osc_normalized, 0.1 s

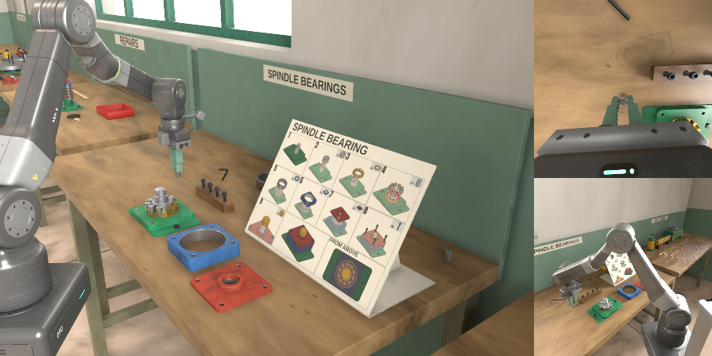R 320 507 73, 0 1 -100, 61 -79 0, 14. Base. Camera 587 -873 576, 0 93 -37, 100 -1 -2

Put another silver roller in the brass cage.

[0.017, -0.133, 0.028, -0.003, 0.002, -0.032, 1.00, 0.000, 0.000, 0.000]
